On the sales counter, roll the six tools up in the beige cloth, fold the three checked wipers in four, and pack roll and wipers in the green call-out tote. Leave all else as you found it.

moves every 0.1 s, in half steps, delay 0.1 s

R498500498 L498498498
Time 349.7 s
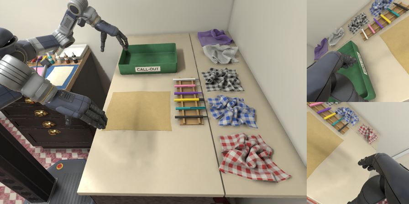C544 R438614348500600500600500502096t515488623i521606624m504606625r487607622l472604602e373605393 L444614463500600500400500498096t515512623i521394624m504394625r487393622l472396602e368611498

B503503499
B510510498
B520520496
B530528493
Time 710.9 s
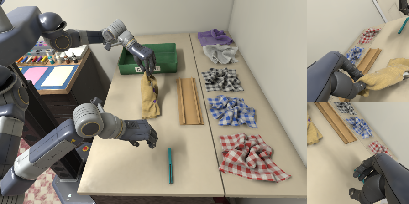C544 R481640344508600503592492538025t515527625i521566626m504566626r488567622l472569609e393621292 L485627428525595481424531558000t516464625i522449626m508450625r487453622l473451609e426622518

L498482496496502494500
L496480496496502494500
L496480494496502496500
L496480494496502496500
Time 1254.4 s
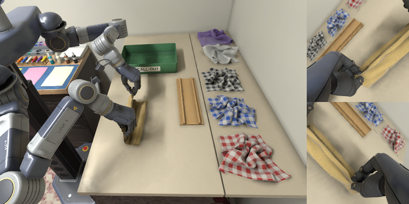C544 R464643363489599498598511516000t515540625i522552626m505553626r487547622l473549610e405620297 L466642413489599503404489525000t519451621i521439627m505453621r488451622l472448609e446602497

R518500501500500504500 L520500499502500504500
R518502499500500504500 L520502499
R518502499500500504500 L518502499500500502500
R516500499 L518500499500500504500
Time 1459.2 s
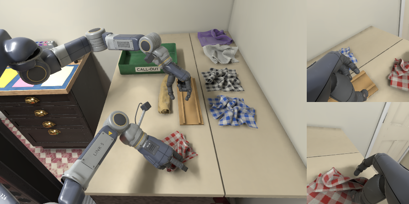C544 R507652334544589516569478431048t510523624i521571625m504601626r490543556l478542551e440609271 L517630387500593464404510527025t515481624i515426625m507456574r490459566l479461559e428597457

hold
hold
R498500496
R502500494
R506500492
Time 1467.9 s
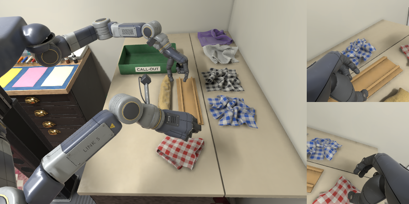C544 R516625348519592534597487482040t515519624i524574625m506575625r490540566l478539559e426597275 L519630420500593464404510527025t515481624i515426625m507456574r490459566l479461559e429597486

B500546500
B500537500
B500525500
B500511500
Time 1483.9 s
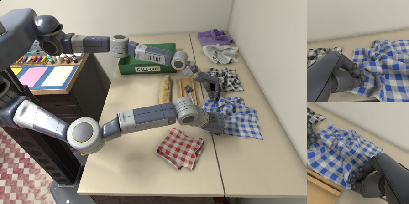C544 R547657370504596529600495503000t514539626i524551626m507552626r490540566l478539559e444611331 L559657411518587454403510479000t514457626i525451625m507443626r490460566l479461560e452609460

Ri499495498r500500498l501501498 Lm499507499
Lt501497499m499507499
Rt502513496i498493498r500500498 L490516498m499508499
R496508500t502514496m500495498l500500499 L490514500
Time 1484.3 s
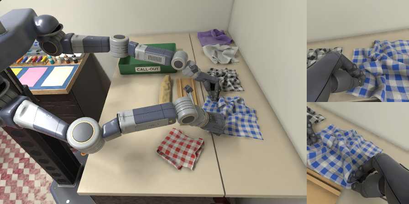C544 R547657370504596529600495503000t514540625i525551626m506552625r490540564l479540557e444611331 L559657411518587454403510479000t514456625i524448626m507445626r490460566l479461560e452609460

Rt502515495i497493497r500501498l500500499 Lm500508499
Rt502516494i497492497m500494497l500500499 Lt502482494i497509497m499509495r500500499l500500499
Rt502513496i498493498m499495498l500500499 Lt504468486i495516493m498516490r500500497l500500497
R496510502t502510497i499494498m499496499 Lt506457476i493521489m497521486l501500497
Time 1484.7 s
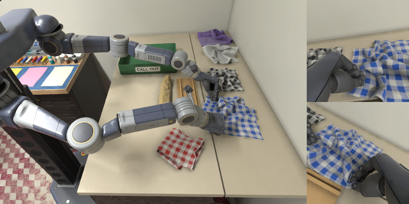C544 R547657370504596529600495503000t514541625i524551626m507552625r490541562l479540556e444611331 L559656411518587454403509479000t514455625i524450626m507447627r490460566l479461559e452608461

Lm497521487r500500497
R496508500t502512496m500496498l500500501 Li493516492r500500497l501499497
Rt502513496i498494498 Lt506463478r500500497
R496510500t502515495m500495497 Lr500500497
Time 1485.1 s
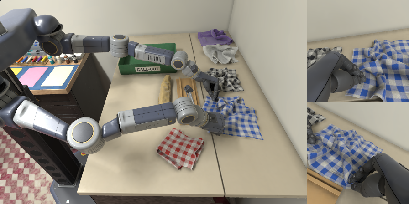C544 R547657370504596529600495503000t514540625i525550626m506552625r490541562l478540556e444611331 L559657411518587454403509479000t515450624i525453625m507448626r490460561l479460555e452609460

Rt502516495i497493498l500500499 Li493517491r500500497l500500498
Rt501511496i498495498m500496498 Ll500500498
Rt501511497l501500500 Lr500499497l500500498
Rr500500501 Ll500499498
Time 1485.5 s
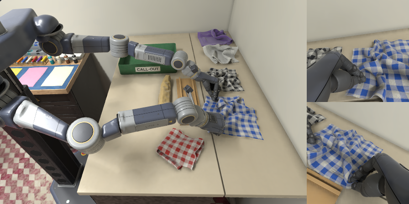C544 R547657370504596529600495503000t514541625i524551626m507553625r490541562l478540556e444611331 L559657411518587454403509479000t515450624i524453625m507447626r490460559l479460553e452609460

hold
Lr499499499
Ll500499499
Lr500499499
Lr500499499
Lr500499499
hold
hold
hold
hold
hold
hold
hold
hold
hold
hold
hold
hold
hold
hold
hold
hold
hold
R498508502
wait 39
L496504500500500502500t506466480i494516492m498520488
L494508500t504479488i497507496m499512492r500501502l500501501
L494504502t501504499i500492501m500498498r500501504l501502505
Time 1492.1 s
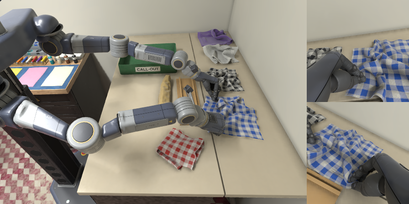C544 R547657370503596529600496503000t514541625i525552626m507553625r490541563l479540557e444611331 L559657411518587454403509479000t515449623i524453625m506448626r490457556l478458551e452608460

Rt501512496 L492498502t501517501i500488500m500489500r500502508l501503506
L494488502502500502500t500517501i500484501m499491499l501502507
Rt502514495i497492497m499494498r500500499 L494480504t501520502i500488501m500493500r500500504
Rt502515494m499494497l500500499 L492476506500500504500t500511501i500493501m499497500r500500502
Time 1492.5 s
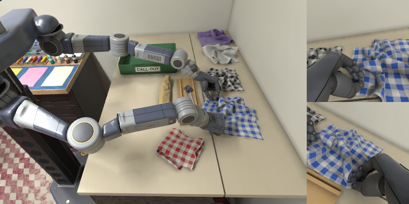C544 R547657370503596529600496503000t514541625i525552626m507553625r490541563l479540557e444611331 L558655411517587454402508479009t515463624i524440625m507438625r490460563l479461558e452608462

Rt502516494i497491497m499493497 L490478508500498506500r500500502l500500501
Rt502517494 L488480508500498506500
Rt503519493i498490496m499493497r500500499 L488480508500500506500
Rt503520492i497490496m499492496l500500499 L490482508500500506500
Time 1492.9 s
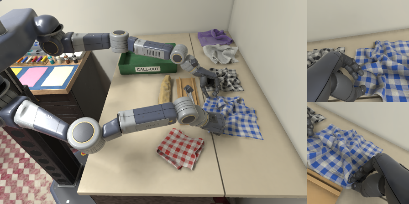C544 R547657370503596529600496503000t514541625i524551626m506552625r490541562l479540556e444611331 L556651413514588454402504478020t515471624i524436626m506436625r490459566l479461559e452605465

Rt503521492i497490496 L492484508502500504500
Rt503522492i496489496m499491496r499500499 L492488504502500504500
Rt503523490 L494492502
Rt504524490i496488495m500490495
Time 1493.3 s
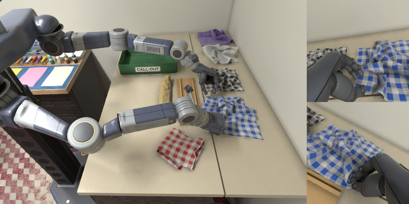C544 R547657370503596529600496503000t514541625i524551626m505552625r490541561l479540555e444611331 L555648414511589455402501478020t515471624i524436626m506436625r490459566l479461559e452603466

Rt504525490r500501499l500501499
Rt504526489i496487495 L496500500
Rt503523490i497488495m498491495
Rt502517494i498491497m498493497
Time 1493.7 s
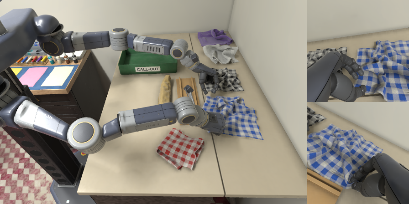C544 R547657370503596529600496503000t514541625i523551626m507552625r490542560l478541554e444611331 L555648414510589455402501478020t515471624i524436626m506436625r490459566l479461559e452603466

Rt502512496i500493497m499496498r500499501l501499501 Li500499500
Rt502511497i500494498 Lt500506501i500491501m500505497
Rt502512496i499493497r500499502 Lt500520502i498477502m499517482
Rt502513496m500495498l500500501 Lt500533500i495467500m499522463
Rt502514495i497492497 Lt500533498i495469498m500514457
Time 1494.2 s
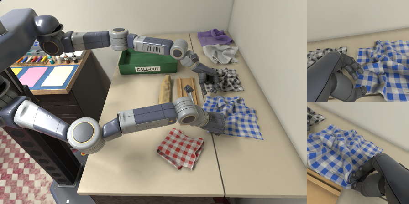C544 R547657370503596529600496503000t514541625i525551626m506552625r490541561l479540555e444611331 L555648414510589455402501478027t515477626i524427627m506443620r490459566l479461559e452603466

Rt502515494m499494497 Lt500524497i494480496m501503470
R496508500t502517494i497491497m499493497 Li495490497m501499485
Rr500500499 Lt500505499m501499494
Rt503519493i497491496l501500499
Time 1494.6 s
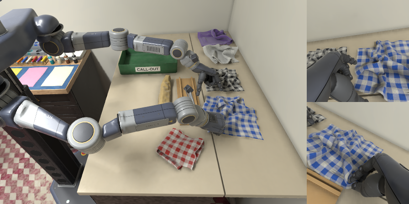C544 R547657370503596529600496503000t514541625i525551626m506552625r490541562l478540556e444611331 L555648414510589455402501478071t515511623i516394624m506456577r490459566l479461559e452603466

Rt503520492i496490496m499492496 Lt500495501i499506502
Rt503522492 Lt500487501i500512502
Rt503522491m499491495r500501499 Lt500486501
Rt503523490i496488495m499490495 L498500500t500489501i500512500
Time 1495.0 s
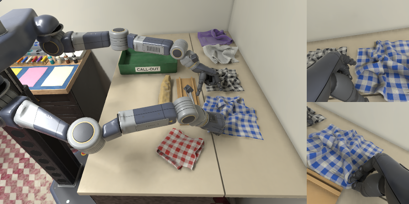C544 R547657370503596529600496503000t514541625i524551626m506552625r490541561l479540555e444611331 L555648414510589455402501478065t515508624i515400625m506456574r490459566l479461559e452603466

Rt504524490 L498502500i500510499
Rt503521492i497489496m499491496l500501499 L498502498500498502500t500497498i500511500
Rt503516495i498492497m499494498 L498502500t500493499i500512500
Rt502510497i498494498m500496499r500500501l500500501 Lt500491499i500513500
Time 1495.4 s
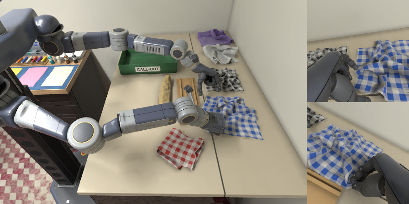C544 R547657370503596529600496503000t514542625i524551626m506552625r490542560l479540555e444611331 L555648414510589455402500478046t515496625i515414625m506456574r490459566l479461559e452603465

Rt502512496i498494498m500496498 L496502502t500489500i500511500
Rt502514496i498493498m500495498 L496502500t500489500i500505500
Rt502515495 L498502500t500498500
Rt502516494i497492497m499494497 L498502500500500502500t501490499i501512498m500500499r500500499l500500499
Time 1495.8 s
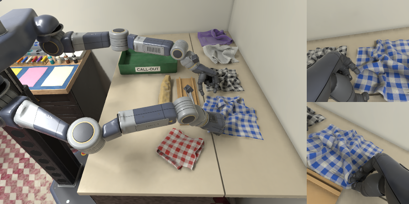C544 R547657370503596529600496503000t514541625i525551626m507552625r490542561l478540555e444611331 L555649414510589455403500478026t515483624i515427625m507456574r490459566l479461559e452603465

Rt502513496i497493498m499495498 Lt500498500i500501500m500501500r500500501l500500501
Rt502510497i498494498m499496498r500499501 L498502498500498500500t500496500
Rt502511497i498494498l500500501 L498502498500498500500m500500501r500500501l500500501
Rt502512496 Lt500499500
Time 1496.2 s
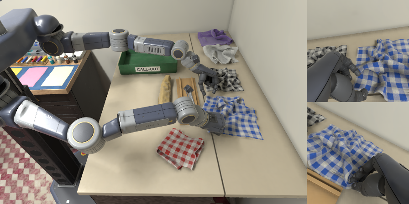C544 R547657370504596529600495503000t514541625i524551626m506552625r490541561l478540555e444611331 L555649414510589455403499477021t515479624i515431625m507457574r490460566l478461560e452603464

Rt502514496i498493498m500495498 L496500500500500502500
Rt502515495l501500500 L498502500
Rt502516494i497492497m500494497 L498502500
Rt502517494m499493497r500500499 L498504500
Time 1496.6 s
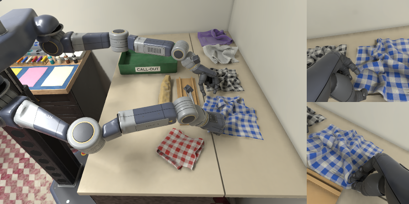C544 R547657370503596529600496503000t514541625i525551626m506552625r490541562l478540556e444611331 L555650414509589455403498477021t515479624i515428625m507456575r490460566l478461560e452603463

Ri496491497l500500499 L498506500
Rt502511496i498494498m500496498 L496508500
Rt502512496i498493498m500495498 L496508500
Rt503514496 L498508500
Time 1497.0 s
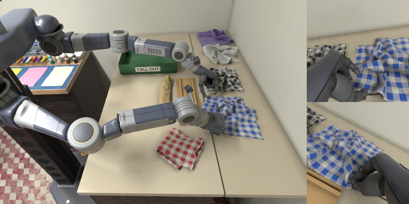C544 R547657370504596529600495503000t514541625i524550626m506552625r490541561l479540555e444611331 L555651414509589455403498477021t515479624i515428625m507456575r490460566l478461560e452604463

Rt502515495i498493497m500494497 L498508500
Rt503516494i497492497 L496508500
Rt503517494i497491497m499493497 L496508498
Rt502512496i498493498m499495498 L498508500
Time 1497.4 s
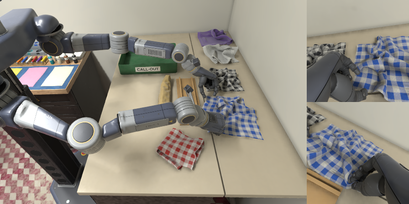C544 R547657370503596529600496503000t514541625i525551626m507552625r490541561l479540555e444611331 L555653414509589455403498477021t515479624i515428625m507456575r490460566l478461560e452605462

Rt502510497i498494498m499496499r500500501l500500501 L498506500
Rt502511496m500496498 L498506500
Rt502513496i498494498 L498506500
Rt502514496i498493498m500495498 L498506500
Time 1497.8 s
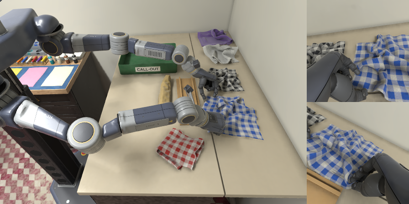C544 R547657370503596529600495503000t514541625i524550626m506552625r490540562l478540556e444611331 L555655414509589455403498477021t515479624i515428625m507456575r490460566l478461560e452606461

Rt502515495i498493497 L498506500
Rt502516494i497492497m499494497r500501499l501500499 L498508500
Rt502511496i498494498m499496498 L498506500
Rt502510497r499500500l501500500 L498504500
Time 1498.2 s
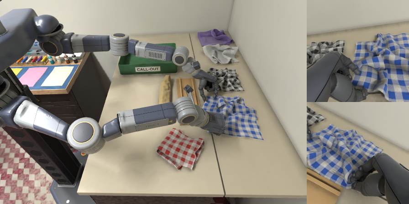C544 R547657370503596529600496503000t514541625i525551626m506552625r490541562l479540556e444611331 L556657413509589455403498477021t515479624i515428625m507456575r490460566l478461560e452607460

Rt502511497 L496502500
Rt502513496i498494498m500495498r500500501
Rt502514496i497493498
Rt502515494m500494497
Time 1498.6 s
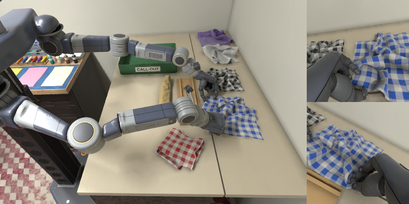C544 R547657370503596529600496503000t514541625i524551626m506552625r490541562l479540556e444611331 L556657413509589455403498477021t515479624i515428625m507456575r490460566l478461560e452607460

Rt502516494i497492497r500500499
Rt503517494m499493497l500500499
Rt503516494
Rt502513496i498494498m500495498 L496500500
Rt502514496i498493498
Rt503515495i498492497m500494498 L496500500
Rt502516494m499494497
Rt502517494i497491497m499493497
Rt503519493
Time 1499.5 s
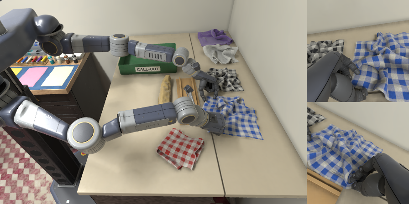C544 R547657370504596529600495503000t514541625i525550626m506552625r490541561l479540555e444611331 L556657413509589455403498477021t515479624i515428625m507456575r490460566l478461560e452607460

Ri496491496m500492496 L496502500
Rt503521492i496490496r500500499 L498506498
Rt503522492m499491496 L496508496
Rt502516494i498493497m499494497 L494510494
Rt502511497i499495499m499497499
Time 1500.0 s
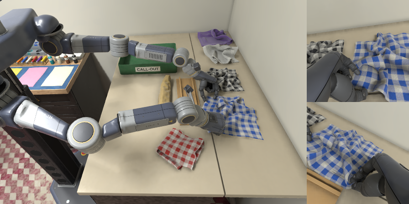C544 R547657370504596529600495503000t513541625i524550625m506552625r490541561l479540555e444611331 L556658413510589455403499477021t515479624i515429625m507456575r490460566l478461560e452607458

Rm500496498r500500501l500500501 Li499498500
hold
Rt502512496i498494498r500500502
Rt502510496 Li499498501
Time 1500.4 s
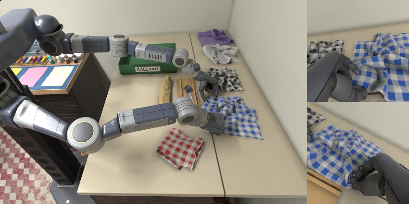C544 R547657370504596529600495503000t514541625i525551626m507553625r490541561l478540556e444611331 L556658413510589455403499476021t515478624i515429625m507456575r490460566l478461560e452607458

Rt502510497
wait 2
Rt502511496 Lt500499500i500500501
Lt500496500i500505500
Li500505500
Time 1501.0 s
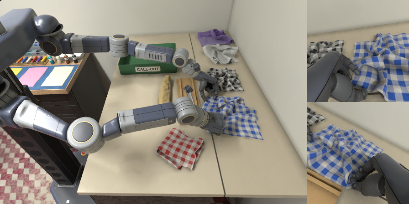C544 R547657370504596529600495503000t514541625i524551626m507552625r490541562l478540556e444611331 L556658413510589455403499476020t515478624i515430626m507456575r490460566l478461560e452607458

Rt502511497 Lt500496500i500507499
Rl501500501 Lt500496501i500506500
Lt500497500i500506500
Rt502512496 Lt499496500i500504500
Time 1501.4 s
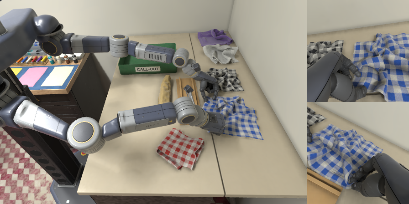C544 R547657370503596529600496503000t514541625i524550626m507552625r490541563l479540557e444611331 L556658413510589455403499477012t515473625i515436626m507456575r490460566l478461560e452607458

Rt502511496 L494512500t499495500i500506500
Li500506500
Rt502511497 Lt499495500
Lt500494500i501506500
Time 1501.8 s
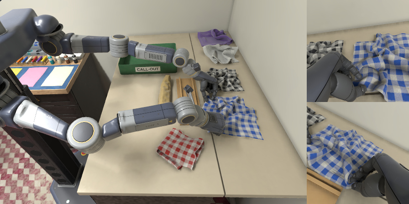C544 R547657370504596529600495503000t514541625i524550626m507552625r490541563l479540557e444611331 L556658413509589455403499477005t516470625i516442626m507456575r490460566l478461560e452607458

Lt499493500i501506500
Lt499493499i501506499
Rm499496498 Lt499492499i501506498
Lt499492499i501506498
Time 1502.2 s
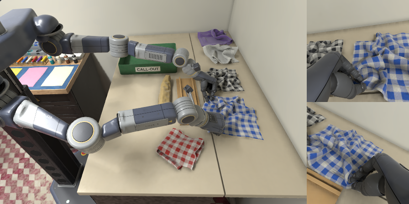C544 R547657370504596529600495503000t514541625i525551626m507553625r490541563l479540557e444611331 L556658412509589455403498477000t517465625i517449625m507456575r490460566l478461560e452607458

Li500503499
Lt498491499
Rt502512496m500495498 Lt498490498
Rt502513495i498493497l500500499 L498510502t498489498
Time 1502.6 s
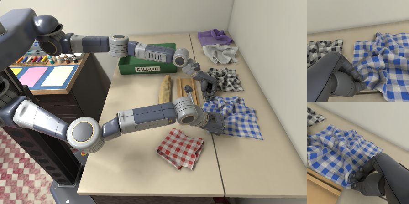C544 R547657370504596529600495503000t514541625i524551626m506553625r490541563l479540557e444611331 L556658412509589455403498477000t517464626i517448625m507456575r490460566l478461560e452607458

Rt502515495m500494497r500500499 Lt498492498i500502499
Rt502514495 Lt500483494i502511496m500500499r500500499l501500499
Rt502510497i498494498m499496498 Lt502469486i505525488m500500497r500500497l501500497
Lt504457476i508537477
Rr500500501 L498512502t504456476i508537477m500500497r500500497
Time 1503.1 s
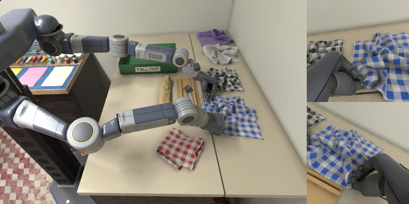C544 R547657370504596529600495503000t514541625i525551626m506553625r490541562l479540556e444611331 L556658412509589455403498477000t517463626i517448625m507456573r490460565l479461558e452607458

Rt502511497l500500501 Lm500500497r500500497l501499497
Rt502512496m500495498 Lm500500497
Rt502513496i497493498m500494498r499500500 Lm500500497r500500497
Rt502514495i497492497l500500499 Lm500500497r500500497l500500498
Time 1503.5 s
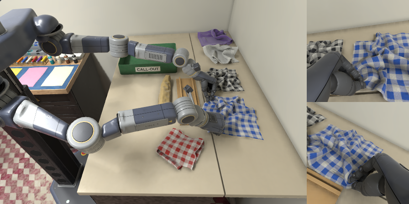C544 R547657370504596529600495503000t514541625i525551626m506553625r490541563l479540557e444611331 L556658412509589455403498477000t517463626i517449625m507456569r490460561l479460555e452607458

Rt502516494m499493497r500500499 Lm500500497l500500498
Rt502515495 Lm500500497r500499497l500500498
Rt502512496i498495498m500495498 Lm500500497l500499498
Rt502513496i498494498 Lm500500497
Rt502515495 Lm500499498r499499498
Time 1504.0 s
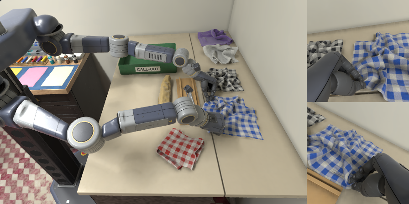C544 R547657370504596529600495503000t514541625i525550625m506552625r490541562l478540556e444611331 L556658412509589455403498477000t517463626i517449625m507456565r490459557l479460552e452607458

Rt502514496 Ll500499499
Rt502511496i498495498m499496498 Lm500499499r499499499
Lr500498499
Rr500500501l501500501
hold
Rt502513496i498495498m500495498
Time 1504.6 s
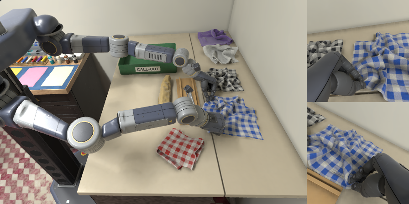C544 R547657370504596529600495503000t514540625i525549625m506552625r490541563l479540557e444611331 L556658412509589455403498477000t517463626i517449625m507455563r490457556l478459551e452607458

Rt502515496
Ri497494498m500494498r500500499l500500499
hold
Rt502511496i498495498m499496498
hold
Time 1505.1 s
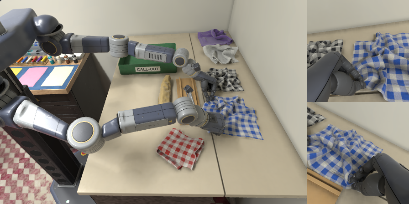C544 R547657370504596529600495503000t514541625i524551626m507552625r490541562l479540556e444611331 L556658412509589455403498477000t517463626i517449625m507455563r490457556l478459551e452607458

Rr500500501l500500501
Rt502512496m500495498
Rt502514496i498495498
Rt502515496i498494498m500494498r499500499
Rt502516495l500500499
Rt503517494i497493497m499493497
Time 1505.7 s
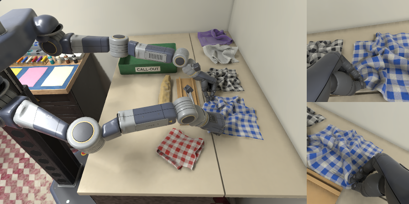C544 R547657370504596529600495503000t514540625i524550625m506552625r490541563l479540557e444611331 L556658412509589455403498477000t517463626i517449625m507455563r490457556l478459551e452607458

Ri497492497
Rt502512496i498494498m500495498
Rt502513496i498493498
Rt503515495i497492497m500494497
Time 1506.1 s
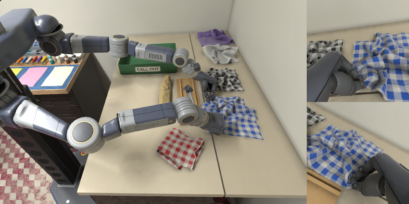C544 R547657370504596529600495503000t514541625i525551626m506552625r490540562l478540556e444611331 L556658412509589455403498477000t517463626i517449625m507455563r490457556l478459551e452607458

Rt502513496i498493498m499495498
Rt502511497i498494498m499496498
Rr500500501
Rt502512496m500495498l501500501
Rt502513496i498493498l501500500
Rt502514495m500494497r500501500
Rt502516495i497492497m499493497r500501499
Rt502511497i497494498m500495498
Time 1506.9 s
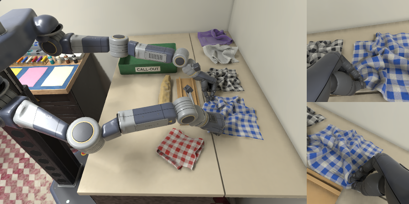C544 R547657370504596529600495503000t514541625i525551626m506553625r490540562l479540556e444611331 L556658412509589455403498477000t517463626i517449625m507455563r490457556l478459551e452607458

hold
Rt502511496m500495498
Rr500500501
Rl500500501
Rt502511497
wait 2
